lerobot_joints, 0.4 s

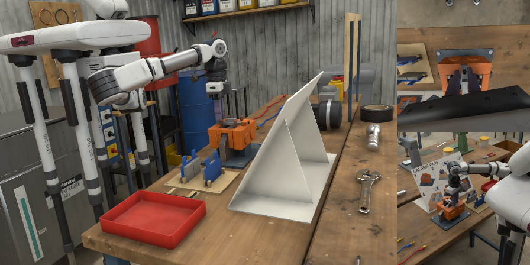R joints 63 104 -71 121 -68 99 -130, 621 0 138, 0 -1 -100, -20 98 -1, 18. Torso joints 579. Base. Camera 1107 -962 400, -49 82 -28, 87 48 -11
{"j1.pos": 63.3, "j2.pos": 103.6, "j3.pos": -71.0, "j4.pos": 121.3, "j5.pos": -68.4, "j6.pos": 99.0, "j7.pos": -129.8, "grip.pos": 16, "t1.pos": 579.2, "forward.pos": 0.0, "left.pos": 0.0, "turn_left.pos": 0.0}

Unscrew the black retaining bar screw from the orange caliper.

{"j1.pos": 65.6, "j2.pos": 109.9, "j3.pos": -74.1, "j4.pos": 121.7, "j5.pos": -65.1, "j6.pos": 92.4, "j7.pos": -75.5, "grip.pos": 16, "t1.pos": 580.2, "forward.pos": 0.0, "left.pos": 0.0, "turn_left.pos": 0.0}
